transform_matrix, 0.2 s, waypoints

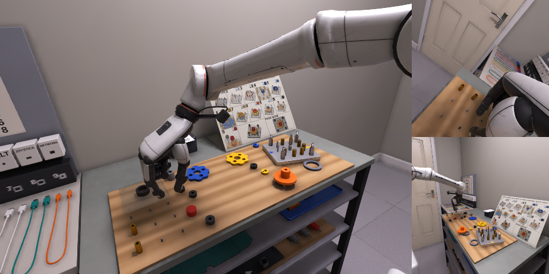R 621 211 901, 0 2 -100, 22 97 2, 12, tips 21 43 177, 22 90 178, 9 61 105, -14 57 94, -30 55 85. Base. Camera 187 414 1257, 71 -56 -42, -65 -76 -8
matrix: -0.975 0.221 0.000 0.621 0.221 0.975 0.024 0.211 0.005 0.023 -1.000 0.901; gripper: 0.012; thumb: 0.021 0.043 0.177; index: 0.022 0.090 0.178; middle: 0.009 0.061 0.105; ring: -0.014 0.057 0.094; little: -0.030 0.055 0.085
base: 0.000 0.000 0.000

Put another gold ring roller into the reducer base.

matrix: -0.971 0.239 0.016 0.634 0.239 0.970 0.031 0.300 -0.009 0.034 -0.999 0.881; index: 0.021 0.090 0.178; middle: 0.009 0.062 0.105
